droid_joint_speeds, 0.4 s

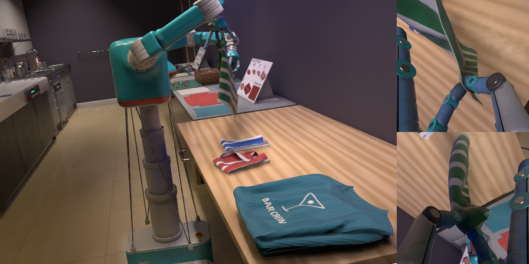R joints 113 38 -71 94 114 -90 -22, 395 -17 1254, 7 11 -99, -24 97 9, 0, tips 0 -4 119, 83 0 119, 0 4 120, -79 0 121. L joints 78 65 -76 88 130 -71 13, 477 214 1082, -16 -57 -81, -95 30 -2, 0, tips 0 8 121, 83 0 119, 0 -3 117, -76 0 122. Torso joints 531. Base. Camera 151 -1790 1357, 5 96 -29, 99 -8 -11

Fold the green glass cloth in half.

[-0.08, 0.05, 0.07, 0.33, -0.06, 0.04, -0.30, 1.00, 0.000, 0.000, 0.000, 0.000, 0.000, 0.000, 0.000, 0.000, 0.000, 0.000, 0.000, 0.000, 0.30, -0.05, -0.10, -0.09, -0.18, -0.33, -0.05, 1.00, 0.000, 0.000, 0.000, 0.000, 0.000, 0.000, 0.000, 0.000, 0.000, 0.000, 0.000, 0.000, -0.001, 0.000, 0.000, 0.000]
